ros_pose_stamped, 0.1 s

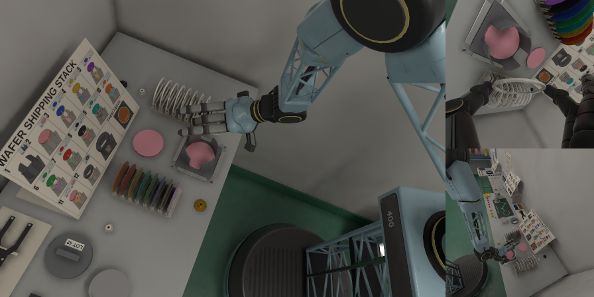R 563 -350 158, 60 -12 -79, 76 39 52, 95, tips 0 -62 176, 30 115 165, 0 56 178, -30 115 165. Camera 640 159 1008, -13 -45 -88, -98 -9 19
pose: {position: {x: 0.5628, y: -0.3495, z: 0.1583}, orientation: {x: 0.536, y: 0.780, z: 0.126, w: 0.298}}
gripper: {position: 0.0952}
thumb: {thumb_x: 0.0000, thumb_y: -0.0621, thumb_z: 0.1760}
index: {index_x: 0.0303, index_y: 0.1146, index_z: 0.1651}
middle: {middle_x: 0.0000, middle_y: 0.0564, middle_z: 0.1780}
ring: {ring_x: -0.0303, ring_y: 0.1146, ring_z: 0.1650}

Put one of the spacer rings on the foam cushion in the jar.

pose: {position: {x: 0.5650, y: -0.3267, z: 0.1554}, orientation: {x: 0.353, y: 0.883, z: 0.056, w: 0.304}}
gripper: {position: 0.0803}
thumb: {thumb_x: 0.0000, thumb_y: -0.0594, thumb_z: 0.1761}
index: {index_x: 0.0303, index_y: 0.1146, index_z: 0.1650}
middle: {middle_x: 0.0000, middle_y: 0.0530, middle_z: 0.1780}
